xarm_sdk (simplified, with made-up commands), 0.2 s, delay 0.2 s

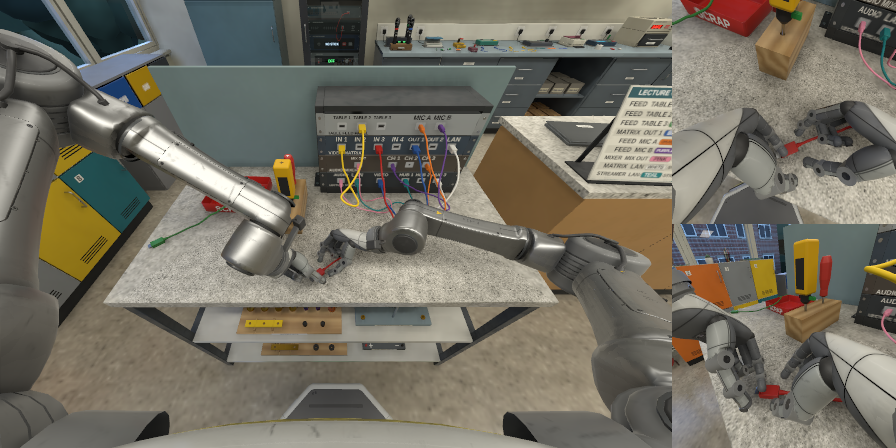R 453 26 893, -35 53 -77, 83 55 0, 19, tips 15 26 134, 17 76 135, 7 47 80, -11 43 72. L 417 50 897, -10 -68 -73, -65 -51 56, 17, tips 15 -27 134, 17 -73 135, 7 -47 80, -11 -43 71. Base. Head 0 48. Camera 135 0 1411, 67 0 -74, 0 -100 0
right.set_servo_cartesian([452.8, 25.9, 892.5, 179.8, -39.7, 123.8])
right.set_gripper_position(155)
right.move_thumb(14.6, 26.0, 133.7)
right.move_index(16.7, 75.7, 135.0)
right.move_middle(7.2, 46.7, 80.3)
right.move_ring(-10.8, 43.4, 71.5)
left.set_servo_cartesian([417.1, 49.5, 897.4, 142.5, -23.0, -35.6])
left.set_gripper_position(137)
left.move_thumb(14.6, -26.9, 134.4)
left.move_index(16.5, -72.8, 135.0)
left.move_middle(6.6, -46.7, 80.4)
left.move_ring(-10.7, -43.3, 71.3)
base.move(0.0, 0.0, 0.0)
head.move(0.1, 47.9)

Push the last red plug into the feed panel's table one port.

right.set_servo_cartesian([446.9, 39.3, 877.6, 179.9, -39.6, 127.1])
right.set_gripper_position(159)
right.move_thumb(14.6, 25.0, 133.8)
right.move_index(16.7, 75.6, 135.0)
right.move_middle(7.1, 46.8, 80.6)
right.move_ring(-10.8, 43.5, 71.9)
left.set_servo_cartesian([416.9, 49.4, 897.1, 142.5, -23.0, -35.6])
left.set_gripper_position(153)
left.move_thumb(14.5, -26.3, 134.3)
left.move_index(15.5, -76.9, 136.1)
left.move_middle(6.5, -46.7, 80.5)
left.move_ring(-10.7, -43.3, 71.5)
base.move(0.0, 0.1, 0.0)
head.move(0.1, 47.7)
